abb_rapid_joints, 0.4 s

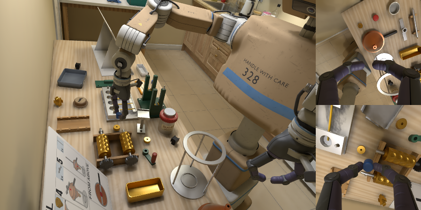R joints 100 30 -115 74 -72 13 46, 465 -316 111, 0 0 -100, 3 100 0, 15, tips 0 -17 145, 0 15 144. L joints 132 22 -118 105 -70 34 -51, 380 201 281, 0 0 -100, 76 -64 0, 13, tips 0 15 130, 0 -15 130. Torso joints 587. Base. Camera 813 245 671, -56 -58 -59, -79 59 18
T_ROB_R: MoveAbsJ [99.5,30.5,-115.4,74.1,-71.9,13.2,46.0], vmax, fine, tool0;
T_ROB_R: g_MoveTo 14.8;
T_ROB_R: Set_thumb [0.0,-16.6,144.6];
T_ROB_R: Set_index [0.0,14.8,144.4];
T_ROB_L: MoveAbsJ [132.3,21.6,-118.5,104.6,-69.5,34.1,-50.7], vmax, fine, tool0;
T_ROB_L: g_MoveTo 13.3;
T_ROB_L: Set_thumb [0.0,15.3,129.7];
T_ROB_L: Set_index [0.0,-14.6,130.2];
Set_torso [586.6];
Set_base [0.0,0.0,0.0];

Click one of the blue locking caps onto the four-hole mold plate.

T_ROB_R: MoveAbsJ [99.9,41.8,-118.4,76.2,-70.1,11.7,51.1], vmax, fine, tool0;
T_ROB_R: g_MoveTo 0.5;
T_ROB_R: Set_thumb [0.0,6.9,132.8];
T_ROB_R: Set_index [0.0,-18.0,126.6];
T_ROB_L: MoveAbsJ [132.6,21.4,-118.5,104.3,-69.7,34.5,-51.0], vmax, fine, tool0;
T_ROB_L: g_MoveTo 13.0;
T_ROB_L: Set_thumb [0.0,15.0,129.9];
T_ROB_L: Set_index [0.0,-14.7,130.2];
Set_torso [584.6];
Set_base [0.0,0.2,0.0];
